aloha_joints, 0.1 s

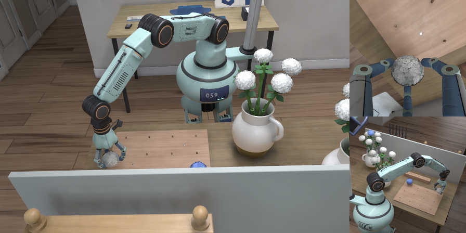R joints 50 61 61 7 53 -75, 400 -505 91, 0 -1 -100, 93 36 0, 67, tips 0 -42 147, 36 20 146, -36 20 146. Torso joints 285. Base. Camera 1233 -304 930, -78 6 -63, 13 99 -6
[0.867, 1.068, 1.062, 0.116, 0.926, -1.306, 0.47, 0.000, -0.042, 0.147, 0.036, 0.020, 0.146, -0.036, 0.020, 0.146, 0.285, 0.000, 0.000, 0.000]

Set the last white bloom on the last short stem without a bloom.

[0.864, 1.047, 1.096, 0.117, 0.913, -1.304, 0.37, 0.000, -0.036, 0.146, 0.028, 0.016, 0.145, -0.028, 0.016, 0.145, 0.285, 0.000, 0.000, 0.000]
